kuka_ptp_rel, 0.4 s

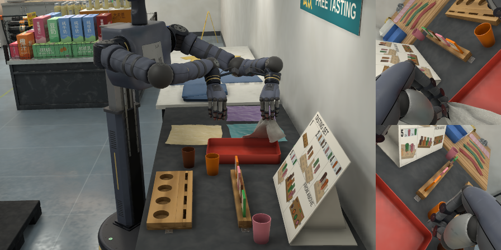R joints 83 10 -95 103 51 -115 128, 498 -27 182, 5 -7 -100, 75 -65 8, 0, tips 14 44 122, 24 47 125, 4 50 125, -12 51 122, -28 53 109. L joints 61 22 -48 69 79 -72 -40, 646 73 180, 4 -7 -100, -33 94 -8, 0, tips 15 -34 124, 21 -48 125, 4 -48 125, -13 -47 122, -28 -49 109. Torso joints 737. Base. Camera 1474 -1442 785, -59 73 -35, 78 62 -4

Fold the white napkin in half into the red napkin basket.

R: PTP_REL {A1 -0.04, A2 -0.02, A3 0.01, A4 -0.37, A5 -0.07, A6 0.28, A7 -0.26}
R: SET_thumb({thumb_x -3.3, thumb_y -22.7, thumb_z 10.3})
R: SET_index({index_x 1.7, index_y 12.8, index_z 5.2})
R: SET_middle({middle_x -0.5, middle_y 5.7, middle_z 3.2})
L: PTP_REL {A1 0.03, A2 -0.05, A3 0.02, A4 -0.38, A5 0.05, A6 -0.06, A7 -0.29}
SET_base({forward 7.2, left -0.1, turn_left -1.45})
